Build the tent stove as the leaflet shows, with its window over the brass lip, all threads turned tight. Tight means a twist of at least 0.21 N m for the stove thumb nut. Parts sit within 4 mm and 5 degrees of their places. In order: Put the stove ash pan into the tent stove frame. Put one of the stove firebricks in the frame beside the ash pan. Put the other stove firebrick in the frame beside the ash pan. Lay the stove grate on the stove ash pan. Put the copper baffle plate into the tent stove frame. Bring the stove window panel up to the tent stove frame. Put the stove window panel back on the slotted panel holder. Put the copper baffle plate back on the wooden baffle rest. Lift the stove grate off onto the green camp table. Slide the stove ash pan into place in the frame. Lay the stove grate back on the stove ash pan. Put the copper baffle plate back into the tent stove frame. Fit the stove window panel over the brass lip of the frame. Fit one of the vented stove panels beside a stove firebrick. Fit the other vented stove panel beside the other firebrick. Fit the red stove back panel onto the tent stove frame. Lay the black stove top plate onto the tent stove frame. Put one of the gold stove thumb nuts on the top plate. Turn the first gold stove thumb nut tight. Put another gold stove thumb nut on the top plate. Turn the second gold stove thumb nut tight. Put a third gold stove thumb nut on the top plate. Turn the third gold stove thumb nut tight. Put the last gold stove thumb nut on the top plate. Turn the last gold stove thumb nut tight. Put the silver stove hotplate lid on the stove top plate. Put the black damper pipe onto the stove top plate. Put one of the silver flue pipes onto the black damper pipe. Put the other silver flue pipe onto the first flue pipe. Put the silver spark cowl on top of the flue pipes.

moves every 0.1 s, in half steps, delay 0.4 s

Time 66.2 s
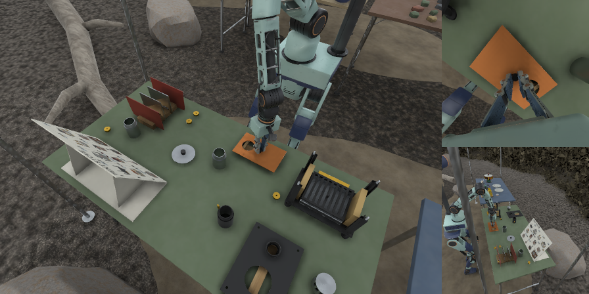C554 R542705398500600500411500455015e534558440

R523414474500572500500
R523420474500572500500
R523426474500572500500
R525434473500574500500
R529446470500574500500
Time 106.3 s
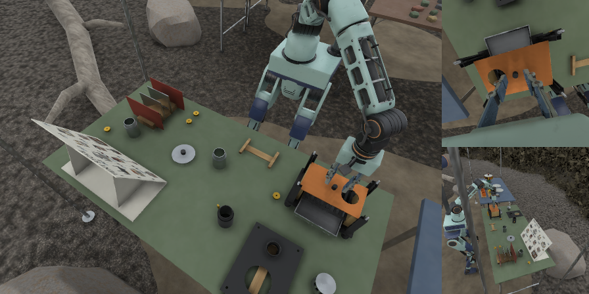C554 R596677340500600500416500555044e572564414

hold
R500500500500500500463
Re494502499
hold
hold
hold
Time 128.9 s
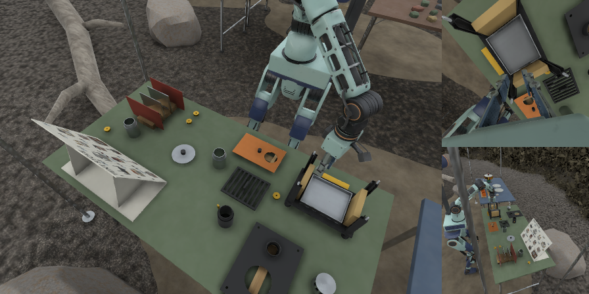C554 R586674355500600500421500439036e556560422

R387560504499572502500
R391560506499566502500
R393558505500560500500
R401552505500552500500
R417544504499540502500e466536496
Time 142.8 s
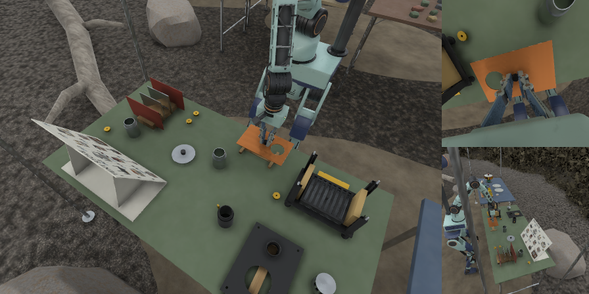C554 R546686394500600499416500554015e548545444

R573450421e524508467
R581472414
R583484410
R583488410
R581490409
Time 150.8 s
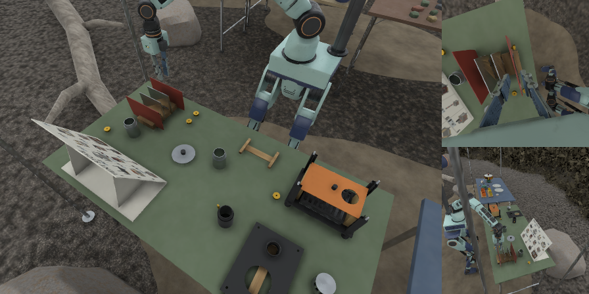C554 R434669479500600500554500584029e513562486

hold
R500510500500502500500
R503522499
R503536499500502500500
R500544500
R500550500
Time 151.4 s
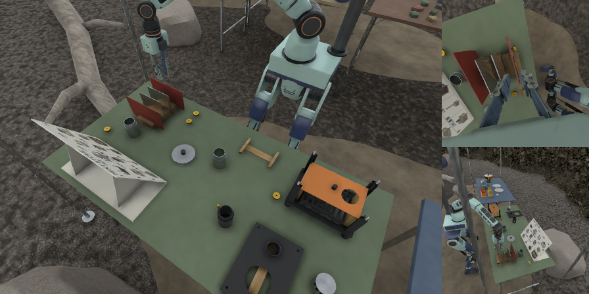C554 R434669479500600500554500584029e514562486

R500546500
R500538500
R499524502
R500512500
hold
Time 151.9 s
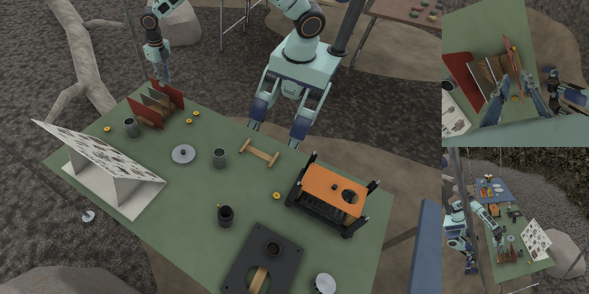C554 R434680479500600500555500584029e511566486

R500500500
hold
R500500500500500500471
hold
R500500500
hold
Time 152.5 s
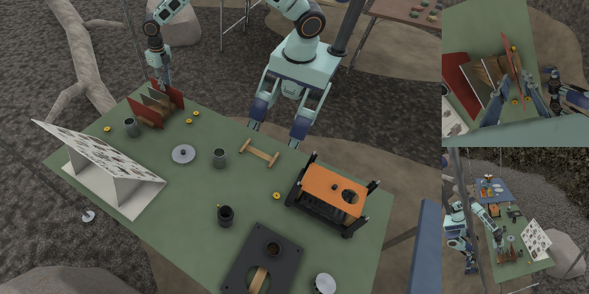C554 R434685479500600500555500584029e509569486

hold
hold
R500496500
R500482500
R500462500
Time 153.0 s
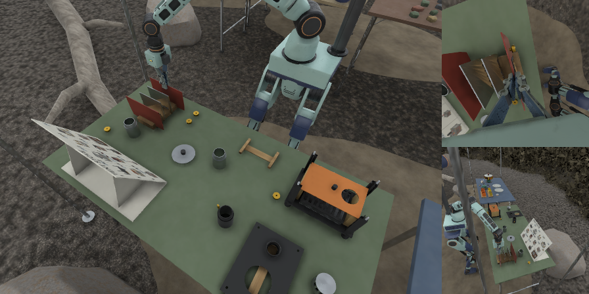C554 R434685479500600500555500584002e509569486

R503436499
R511420492e528458503
R534424475
R562438455
R585458436
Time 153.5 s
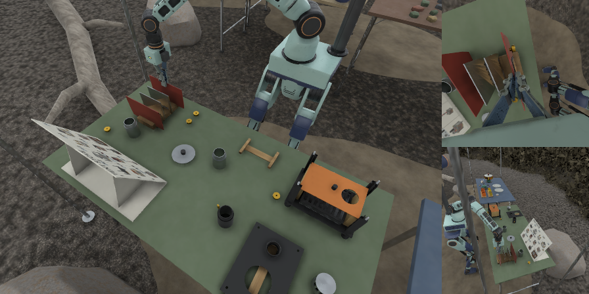C554 R434680479500600500555500584002e510567486

R599466427
R605472424
R604472426
R604472426
R604472426e565460484
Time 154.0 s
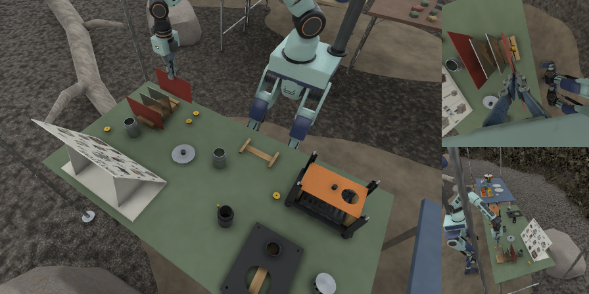C554 R449664468499600500555501584002e523551483

R602472425e563466488
R604472426501500498500
R601472426
R602472425
R602472425
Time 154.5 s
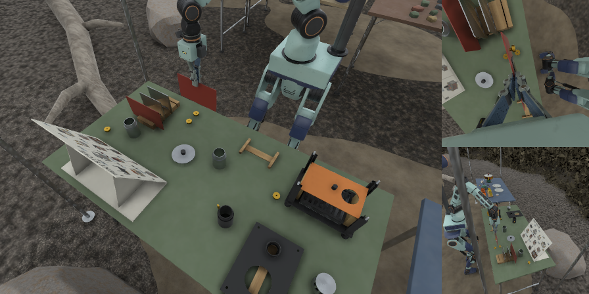C554 R478657448499600500555501584002e542537476

R602472425
R601472426
R604472426
R602472425501498498500
R605472424
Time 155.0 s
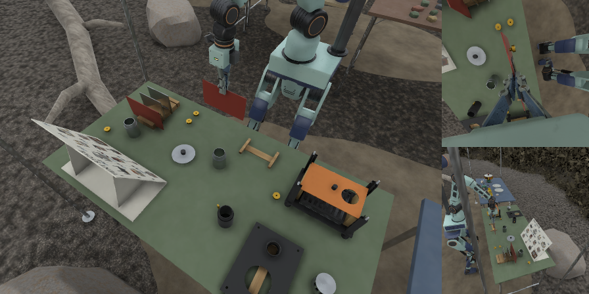C554 R506651427499600500555501584002e560530473

R601472426
R601472426
R602472425
R602474425
R603476423
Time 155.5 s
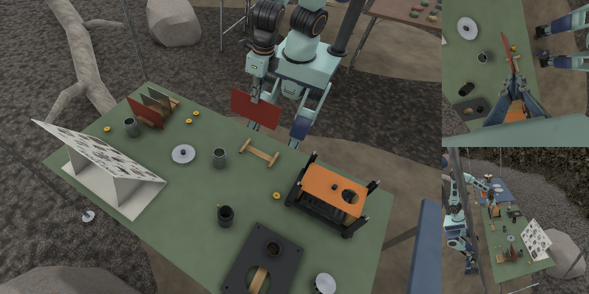C554 R534644407499600501554500584002e572527471

R604480421e492512460
R606484422
R603486423
R605488424
R605490424
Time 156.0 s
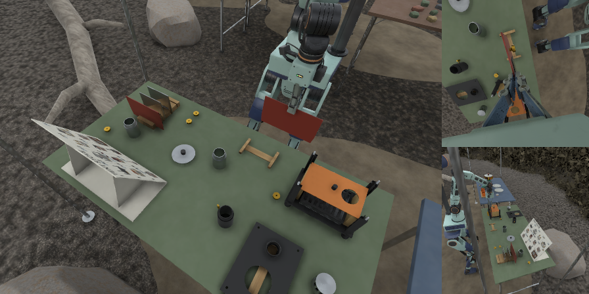C554 R562637387499600500554500584002e575528465

R601490426
R595494430
R577512443
R552534461
R525538482e499522468
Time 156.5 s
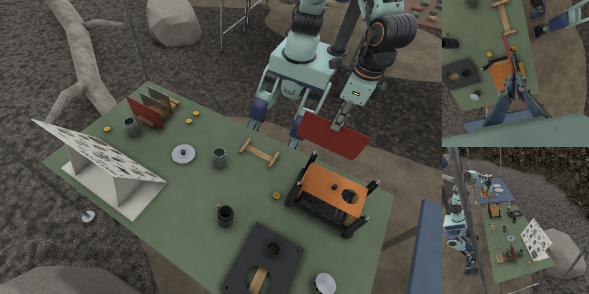C554 R591635366499600500554500584002e575534449

R505530494
R497516501500500500500
hold
hold
hold
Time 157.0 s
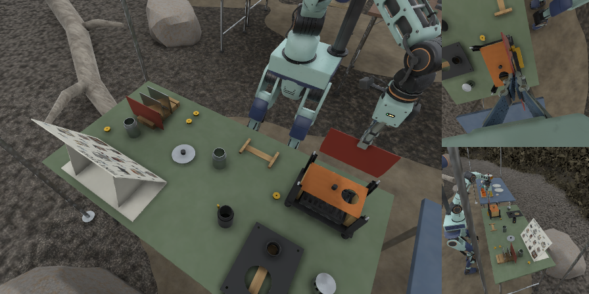C554 R607641355500600500554500584002e579542434

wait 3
R503500504499500497500
R503506506
R502514505498500499500
R499520502
R499522502
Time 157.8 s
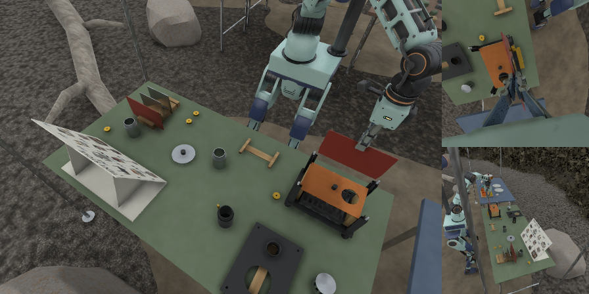C554 R606643355499600500554500584002e579543433

R500524500
R500528500
R502536501
R501550503
R499566502
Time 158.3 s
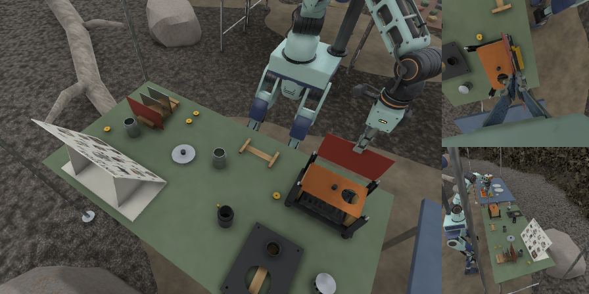C554 R607647356501600499554500584002e578543432

R498574499
R500572500
R502560501
R499548502e494522477
R499534502e493518483
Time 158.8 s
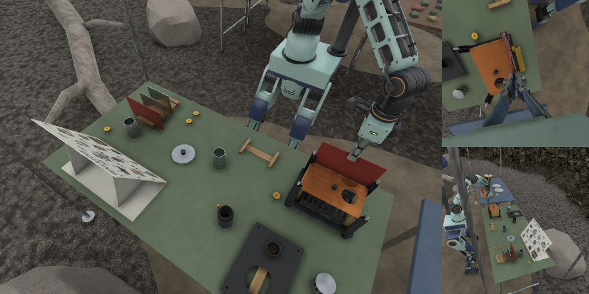C554 R607660356501600499554500584002e579547427

R499522502
R502510501
R500500500
hold
hold
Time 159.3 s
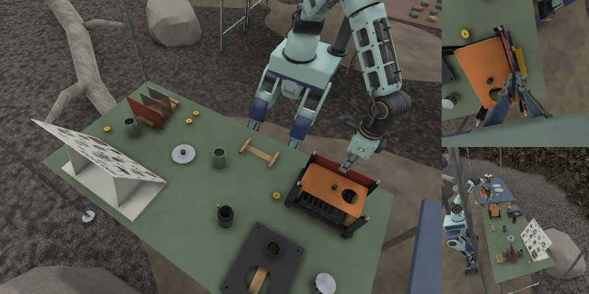C554 R607677356501600499554500584002e578554420

R500502500500500500520
hold
hold
hold
hold
hold
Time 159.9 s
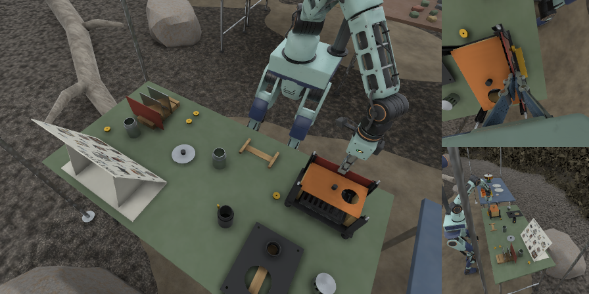C554 R607678356501600499554501584004e578554420

R500490500
R500472500
R496452503
R489434508
R467436521
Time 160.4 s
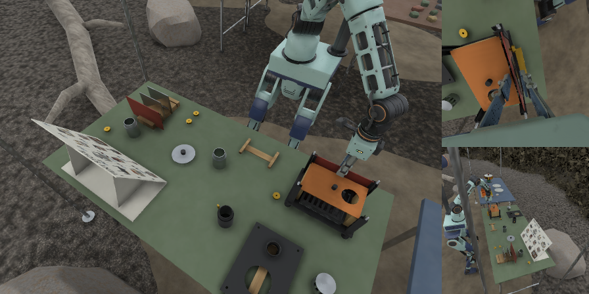C554 R607678356501600499554500584026e578555420

R436460541
R407484558
R393498566e453468559
R389504571
R386506572
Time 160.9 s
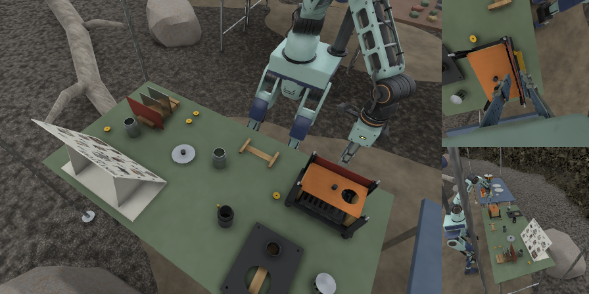C554 R602664359501600498554501584026e577547427

R392504570
R392506568
R390506569
R387504570e465490545
R390504569
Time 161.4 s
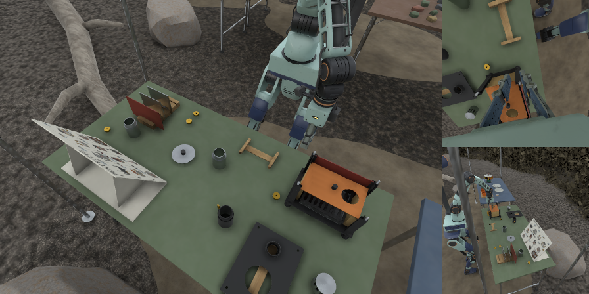C554 R572664377501600499554501584026e566538443

R389506571
R390506569
R390504569
R387504570
R390506569e459510535
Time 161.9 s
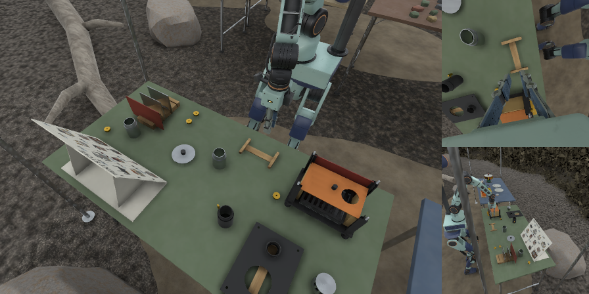C554 R542665396501600499554500584026e558535456

R388506568
R388504568
R391504567
R390506569499502502500
R387506570e450526535
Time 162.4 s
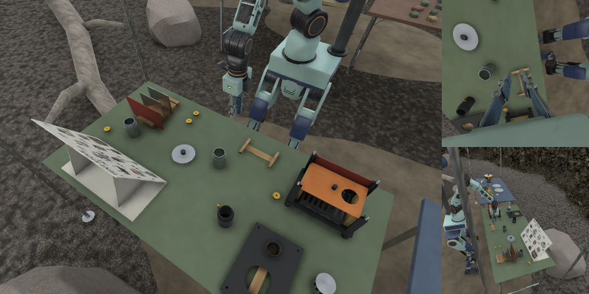C554 R512667415501600500554500584026e549536466

R389506571e448530536
R390506569e449534532
R387506570e449540530
R388506568
R390504569
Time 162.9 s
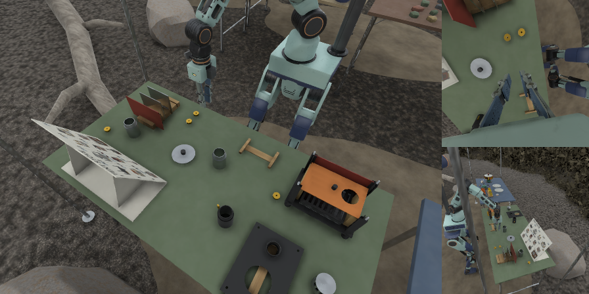C554 R481668433501600499555500584026e536541474

R390506569
R392506565
R400506563
R416504553e459558522
R438502537
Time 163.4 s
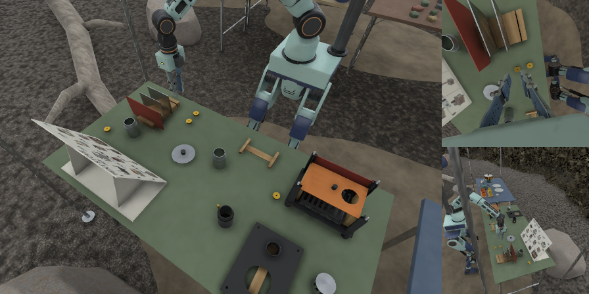C554 R451669453501600500555499584026e521553482

R455502526
R472502515
hold
hold
R501500498499500502500
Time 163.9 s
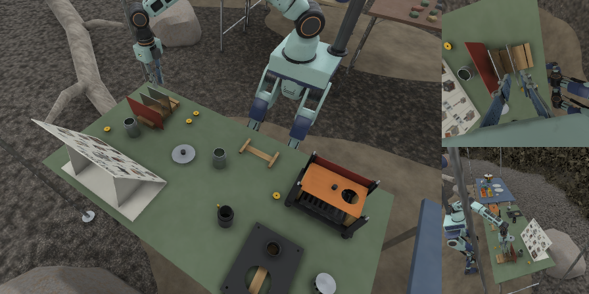C554 R429671467501600500555499584026e509570487

R500500500
hold
hold
R502516501500498500500
R504532502502498501500
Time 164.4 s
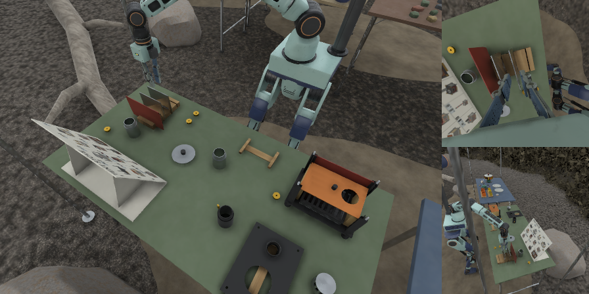C554 R427671468500600500555500584026e507572488

R503550504
R502554501
R500548500
R499534497
R500516500
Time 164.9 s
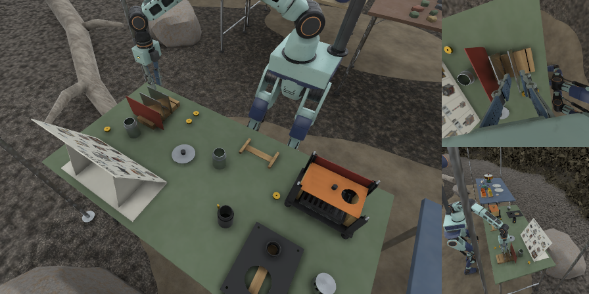C554 R427675468500600500554500584026e507573488

R500506500
hold
hold
R500500500500500500474
hold
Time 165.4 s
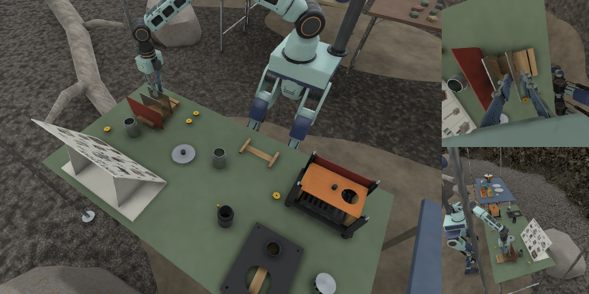C554 R427685468500600500554500584026e504578487

hold
hold
hold
hold
R500498500
R500482500
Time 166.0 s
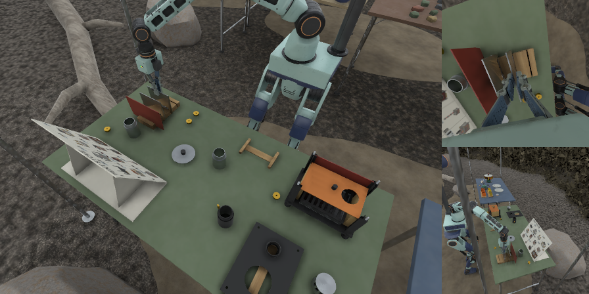C554 R427685468500600500554500584002e504578487

R500462500
R504438497
R511424492500498500500
R534426475500494500500e533444501
R560440454500490500500
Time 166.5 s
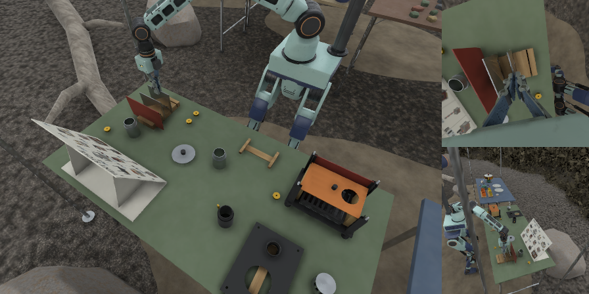C554 R427683468500600500554500584002e505577487

R584458438500486500500
R600468426499482497500
R605474424501480498500
R602476425501480498500
R603476423499478497500e551452484
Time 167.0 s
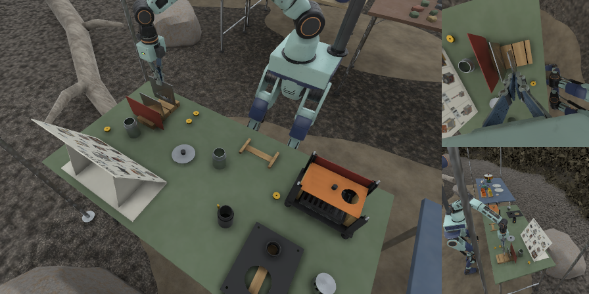C554 R436666462499600500549500587002e512564487

R602476425499478497500e549458485
R604474426501476498500e550462481
R602474425501474498500
R603476423499474497500
R602476425499474497500
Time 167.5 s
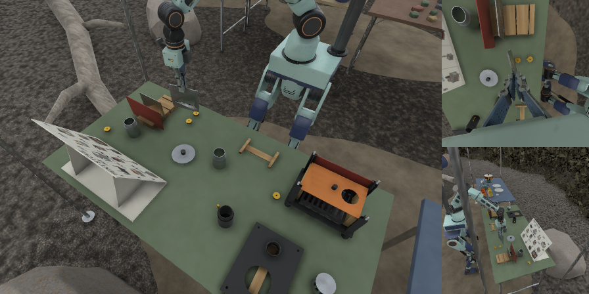C554 R464659441499600500532500595002e528547481

R601476424500472500500
R601474422500472500500
R602474425499472497500e532486483
R602476425499472497500e527490483
R602476425498472499500e524494479
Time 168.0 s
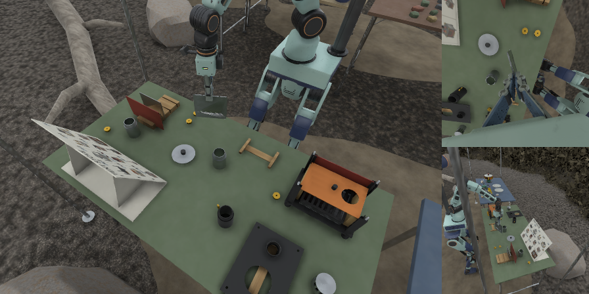C554 R492653420499600500508500600002e542537475

R602476425500472500500
R601476424500470500500
R601476422499470497500
R600476426499472497500
R602476425498472499500
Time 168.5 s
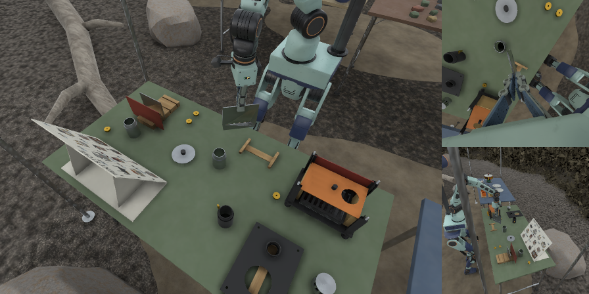C554 R520647400499600500481500598002e552533469

R603476423498472499500e503514454
R603476423500472500500e498520447
R601478424500472500500
R603482423498474499500
R603486423498474499500
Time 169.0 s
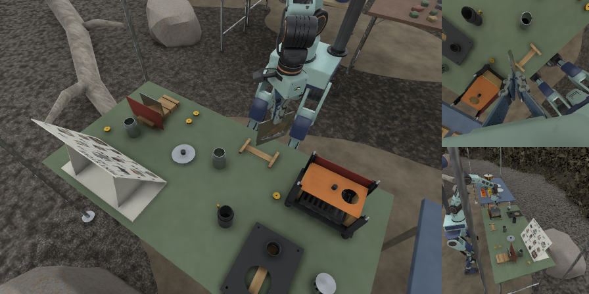C554 R548641379499600500456499590002e556534460

R603490423498474499500
R601492422498476499500e523546422
R604490421499478497500
R603492423499480497500
R606492422498478499500
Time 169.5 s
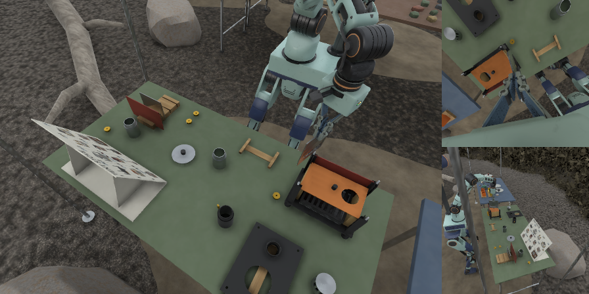C554 R576636358499600501435499576002e559541442

R601492424497480501500
R595496425496484498500
R573516441498488499500
R551536459498492499500
R524538479
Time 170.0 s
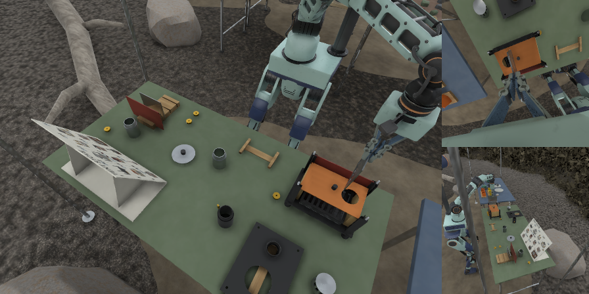C554 R605634337499600501420499560002e571556420

R505530494
R500516500
hold
hold
hold
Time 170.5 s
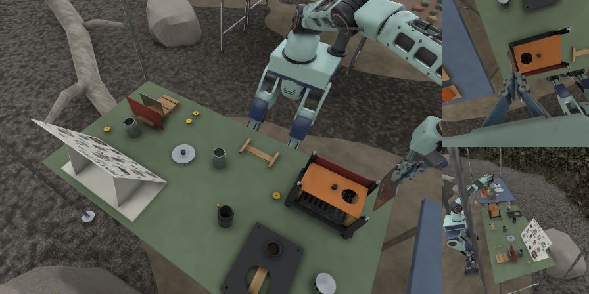C554 R620641326500600501416499554002e587572407

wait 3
R495502497
R491508495499502502500
R493516496
R498522499e492510494
R500524500
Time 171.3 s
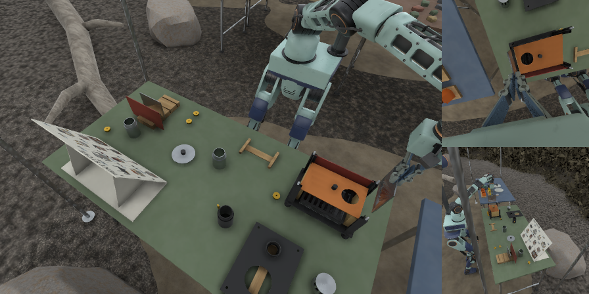C554 R620643326500600500416500554002e586572407

R500526500
R499530502
R499536502
R500552500
R500566500
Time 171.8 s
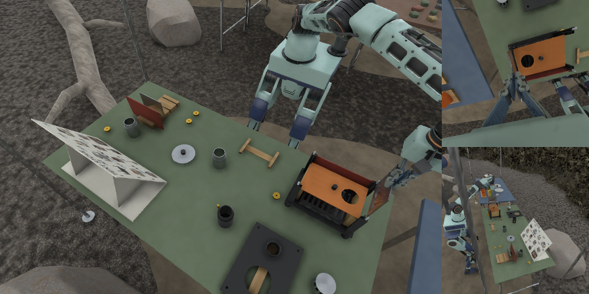C554 R619648325499600500416499555002e585574406

R500576500
R500574500
R499566502
R500552500
R498536499e496522491
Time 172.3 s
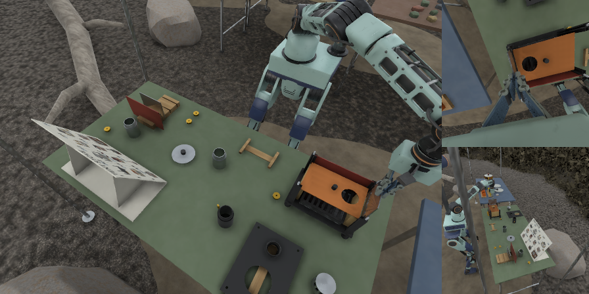C554 R619663325499600500416499555002e584577404

R500524500
R499510502
hold
hold
R500502500502500501520
